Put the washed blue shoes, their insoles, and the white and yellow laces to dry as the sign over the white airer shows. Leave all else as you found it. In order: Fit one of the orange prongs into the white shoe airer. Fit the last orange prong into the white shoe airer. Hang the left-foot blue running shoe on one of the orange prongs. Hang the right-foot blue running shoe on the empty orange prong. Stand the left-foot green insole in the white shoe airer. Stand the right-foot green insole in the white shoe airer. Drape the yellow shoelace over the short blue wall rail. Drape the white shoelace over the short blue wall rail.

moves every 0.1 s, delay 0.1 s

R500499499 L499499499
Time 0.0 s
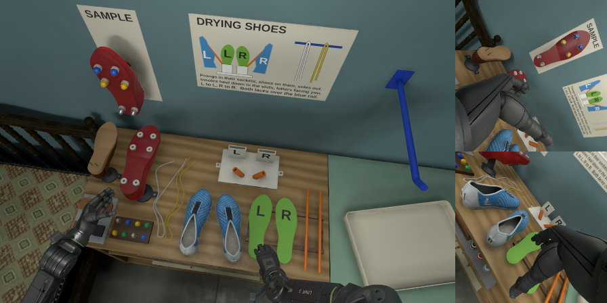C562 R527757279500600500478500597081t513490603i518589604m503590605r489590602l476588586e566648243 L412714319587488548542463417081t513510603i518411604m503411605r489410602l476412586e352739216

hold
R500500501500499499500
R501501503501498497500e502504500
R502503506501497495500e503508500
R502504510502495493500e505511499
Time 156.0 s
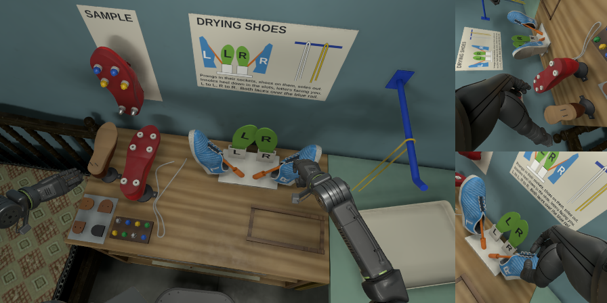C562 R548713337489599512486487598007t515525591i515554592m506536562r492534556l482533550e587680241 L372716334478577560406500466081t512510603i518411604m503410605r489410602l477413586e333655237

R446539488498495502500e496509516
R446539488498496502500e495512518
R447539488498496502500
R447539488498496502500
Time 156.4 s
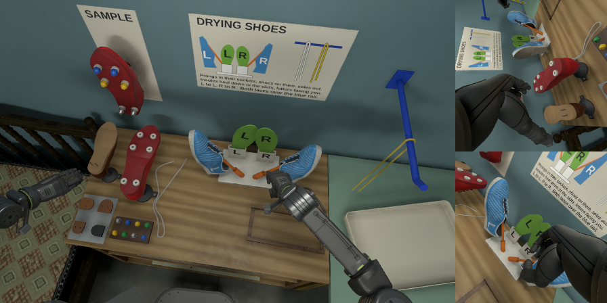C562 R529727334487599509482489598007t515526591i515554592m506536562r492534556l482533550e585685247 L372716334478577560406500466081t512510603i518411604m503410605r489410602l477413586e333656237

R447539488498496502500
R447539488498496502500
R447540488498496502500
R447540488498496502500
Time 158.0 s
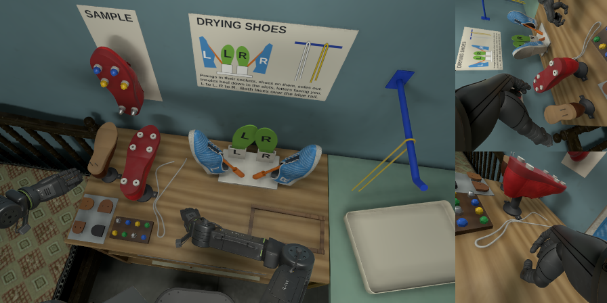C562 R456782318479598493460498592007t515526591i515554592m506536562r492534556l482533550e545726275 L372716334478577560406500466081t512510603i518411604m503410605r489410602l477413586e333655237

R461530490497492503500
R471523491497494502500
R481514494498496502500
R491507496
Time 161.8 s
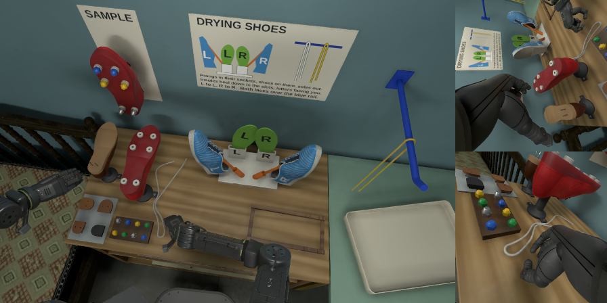C562 R443792315477597487452500588007t515526591i515554592m506536562r492534556l482533550e534731276 L372716334478577560406500466081t512510603i518411604m503410605r489410602l477413586e333655237

R484509490e485506501
R483511490501498500500
R485512492
R489513493
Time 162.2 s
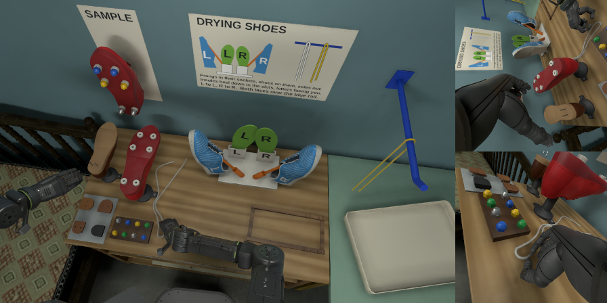C562 R437795312477597487451500587007t515526591i515554592m506536562r492534556l482533550e529734276 L372716334478577560406500466081t512510603i518411604m503410605r489410602l477413586e333656237

R494513495
R497511497
R499508498500500500500
R500505499
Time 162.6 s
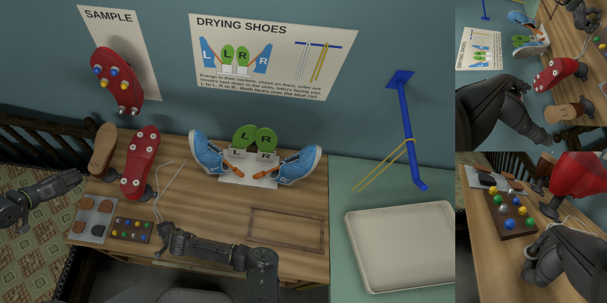C562 R435800311477597488450500587007t515526590i515553592m506536562r492534556l482533550e526736275 L372716334478577560406500466081t512510603i518411604m503410605r489410602l477413586e333656237

hold
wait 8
Rt500501501i500498500
Rt500504500i501495500
hold
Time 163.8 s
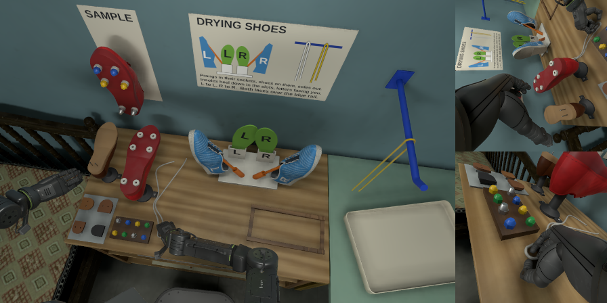C562 R435800311477597488450500587005t515526590i515552591m506536562r492534556l482533550e526736275 L372716334478577560406500466081t512510603i518411604m503410605r489410602l477413586e333656237

Ri500495500
Ri500496501
Rt499502501i500496501
Rt499502501i500496501
Rt500503501i501496500
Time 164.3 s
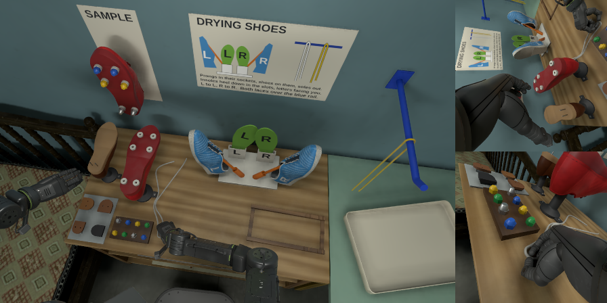C562 R435800311477597488450500587000t515530590i516546592m506536562r492534556l482533550e526736275 L372716334478577560406500466081t512510603i518411604m503410605r489410602l477413586e333656237

Rt500504500i501495499
hold
Rt500499500i500499500
Rt500503499i500496498r500500499
Rt500506497i501493496m500500498r500500498l500500498
Rt501509496i502491495m500500497r500500497
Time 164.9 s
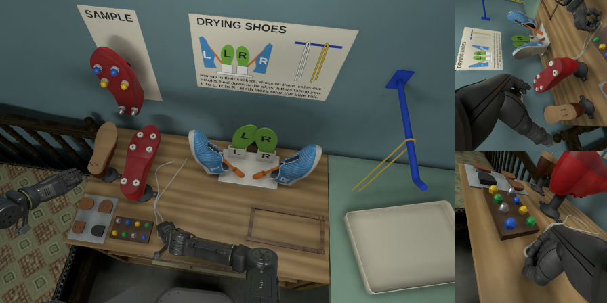C562 R435800311477597488450500587000t515530590i516543592m506536561r492534554l482533549e526736275 L372716334478577560406500466081t512510603i518411604m503410605r489410602l477413586e333656237

Rl501500498
Ri502492495m500500497r500500498l501501498
Rm500500497r500500498
Rr500500498l500500498
Rm500500497r500500498l500500498
Rr500500498
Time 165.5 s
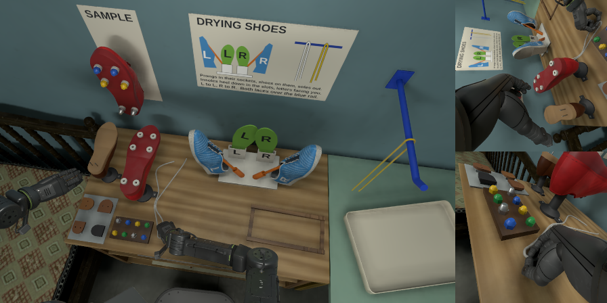C562 R435800311477597488450500587000t515530590i516543592m506536556r492534550l482534545e526736275 L372716334478577560406500466081t512510603i518411604m503410605r489410602l477413586e333656237

R501500498m500500497r500500498l500500498
R501497498r499501498
R501492498m500501498l500501499
R501480499l500501499
R501468499t500507497i501494496r500501499
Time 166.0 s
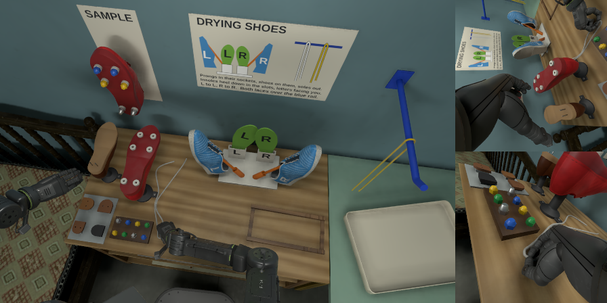C562 R435798311478597487450500587000t515530590i516543592m506537553r491534548l482534544e527735275 L372716334478577560406500466081t512510603i518411604m503410605r489410602l477413586e333656237

R501457500t500504498i501496497e510485513
R501450500t500505498i501495497m500500501e510482516
R501447499t500506498r500501500e509480517
R501447499t500507497i501493496
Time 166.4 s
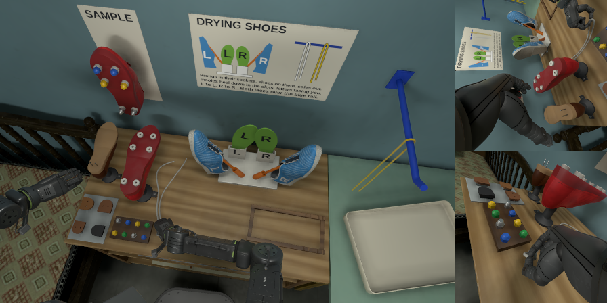C562 R435784311477597488451500587000t515530590i516544592m506537553r492535547l482535543e530730280 L372716334478577560406500466081t512510603i518411604m503410605r489410602l477413586e333656237

R501454498
R500464499t501508496i502492495m500500499r500501499
R500478499t501509495i502491494
Rt501508496i502492495
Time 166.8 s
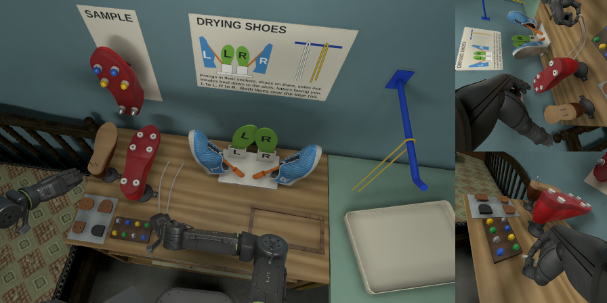C562 R435770311478597488451500587000t515531591i516544592m506537553r492536547l482535543e532726283 L372716334478577560406500466081t512510603i518411604m503410605r489410602l477413586e333655237

Rt500505498i501494497
Rt500504498i501495497m500500501
Rr500499501l500500501
hold
Rm500500501
Rr500500501
hold
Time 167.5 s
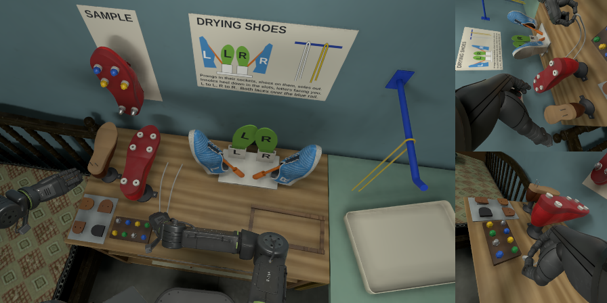C562 R435768311478597487450500587000t515530591i516544592m506537554r492536549l482535544e532725283 L372716334478577560406500466081t512510603i518411604m503410605r489410602l477413586e333655237

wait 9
R501499499
R502495499
R503489499
R506479499
R510470498501501499500
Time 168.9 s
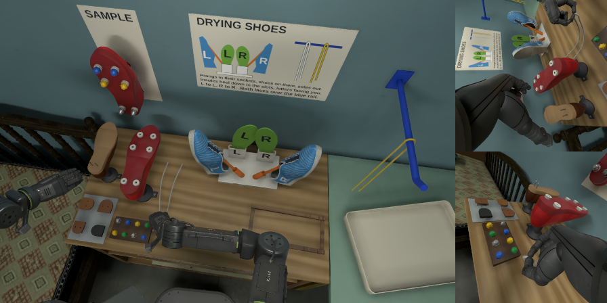C562 R436764311477597488450500587000t515530591i516544592m506537554r492536549l482535544e533724284 L372716334478577560406500466081t512510603i518411604m503410605r489410602l477413586e333655237

R515460498502503499500e512482509
R519451498503504499500t500505498e515476512
R524445498503504499500t500506497i501494496r500500499e520461518
R529443498503505498500t500507497i501493496m500500499e524446521
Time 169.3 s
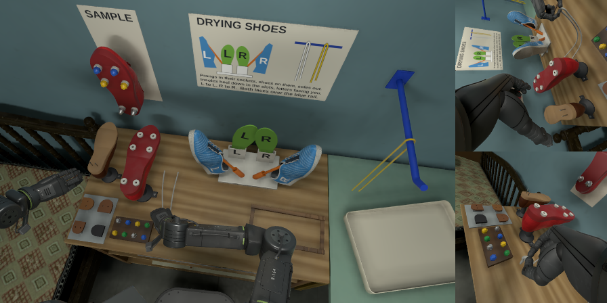C562 R441749311478597491454497589000t515530591i516544592m506537554r492536549l482535544e538716288 L372716334478577560406500466081t512510603i518411604m503410605r489410602l477413586e333655237

R533443497503505498500t501508496i502492495l500500499e527434520
R536444497504505498500t501509496e528424515
R538446497504505498500t501509495i502491494r499501499e532420507
R540447496503505498500e532418497
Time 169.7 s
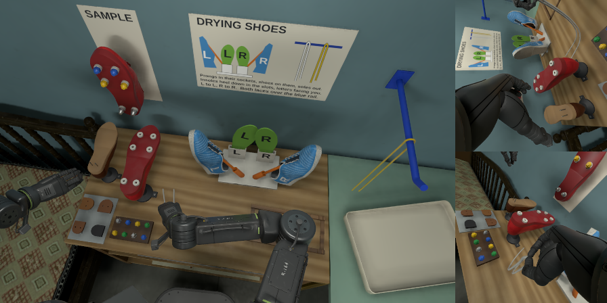C562 R453730310480598498459494591000t515531591i516544592m506537553r492536548l482535543e548693293 L372716334478577560406500466081t512510603i518411604m503410605r489410602l477413586e333656237

R542448496503505498500e535423485
R543449496503505498500e536437476 Le499500500
R545450496503504498500e537453468
R546451496503504498500
